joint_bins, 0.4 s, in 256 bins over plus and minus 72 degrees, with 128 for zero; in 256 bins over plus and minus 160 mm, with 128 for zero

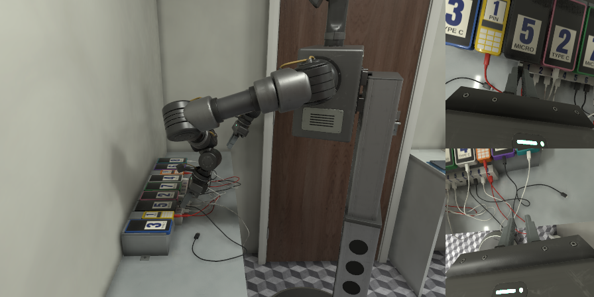R joints 60 49 -80 117 -56 -38 -70, 508 -226 984, 44 25 -86, 50 -87 0, 22. L joints 74 23 -117 102 -69 -50 17, 511 230 897, 46 20 -86, 41 -91 0, 11. Torso joints 894. Base. Camera -43 1133 1502, 37 -86 -34, -92 -40 0

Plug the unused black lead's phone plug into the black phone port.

128 128 128 128 128 128 128 51 128 129 128 127 130 128 125 0 128 128 128 128
